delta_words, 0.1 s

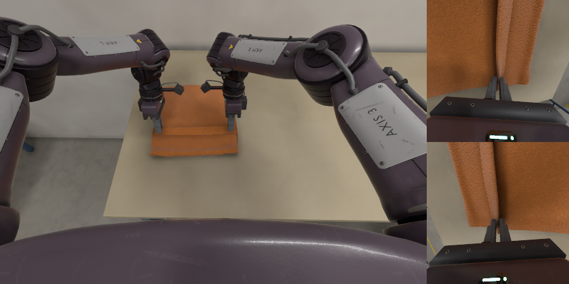R 61 599 403, 0 94 -34, 0 34 94, 7. L -190 600 396, 0 94 -34, -1 -34 -94, 6. Base. Head 0 60. Camera 830, 0 87 49, 100 0 0

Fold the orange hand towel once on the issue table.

R right 0 tipaway 0 open 20 L right 0 tipaway 0 open 24 B500500500 E499500
